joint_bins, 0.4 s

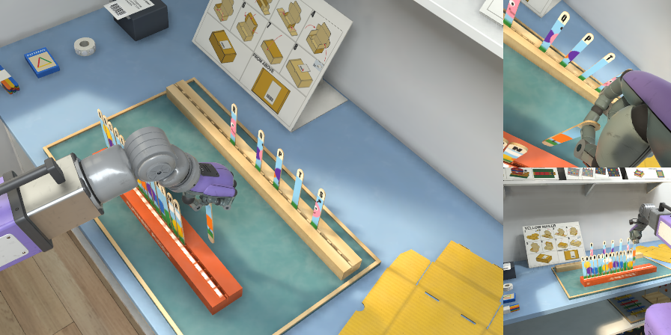R joints -2 103 69 2 -69 -7, 685 40 179, -4 -4 -100, 99 14 -5, 0, tips 17 41 103, 20 52 102, 7 32 70, -8 29 64, -17 31 56. Torso joints 523. Base. Camera 464 -601 1101, 27 58 -77, 92 -38 4

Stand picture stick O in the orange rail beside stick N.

124 128 100 126 128 132 0 128 128 128 128 128 128 128 128 128 128 128 128 128 128 128 128 128 128 128
